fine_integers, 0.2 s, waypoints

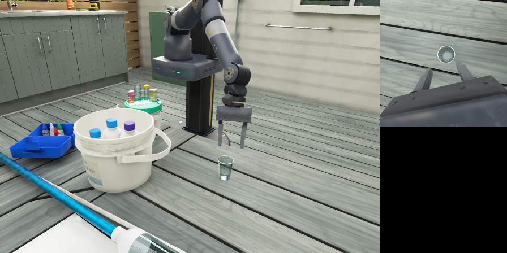R 476 548 110, 37 18 -91, 46 -89 1, 60. Camera 1178 876 527, -74 -52 -43, -58 81 2
47635,54763,11012,-29028,-7013,-6220,5996

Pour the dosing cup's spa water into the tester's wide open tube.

47685,54715,11009,-29027,-6992,-6229,5996
